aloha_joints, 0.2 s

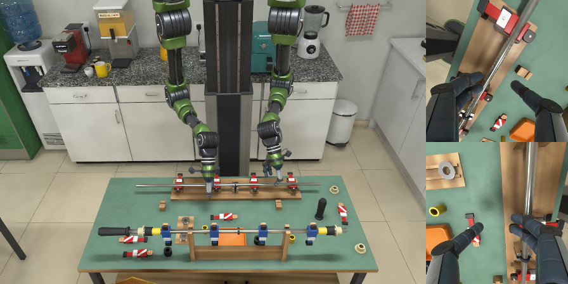R joints -27 -15 106 -20 -56 -147, 402 -90 943, 0 0 -100, -100 -1 0, 47, tips 0 -32 145, 12 32 147, -12 32 147. L joints -16 -25 117 -28 -63 -133, 351 188 962, -1 -1 -100, 91 42 -1, 47, tips 0 32 145, 12 -32 146, -12 -31 147. Torso joints 828. Base. Camera 1413 -15 2022, -78 -4 -62, -2 100 -3
[-0.279, -0.442, 2.039, -0.480, -1.091, -2.315, 0.37, 0.000, 0.032, 0.145, 0.012, -0.032, 0.146, -0.012, -0.031, 0.147, -0.477, -0.260, 1.850, -0.356, -0.978, -2.569, 0.37, 0.000, -0.032, 0.145, 0.012, 0.032, 0.147, -0.012, 0.032, 0.147, 0.828, 0.000, 0.000, 0.000]

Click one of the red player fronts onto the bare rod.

[-0.199, -0.367, 2.011, -0.589, -1.306, -2.050, 0.37, 0.000, 0.033, 0.146, 0.012, -0.032, 0.147, -0.012, -0.031, 0.147, -0.499, -0.088, 1.644, -0.373, -0.952, -2.539, 0.38, 0.000, -0.033, 0.145, 0.012, 0.032, 0.147, -0.012, 0.032, 0.147, 0.828, 0.000, 0.000, 0.000]
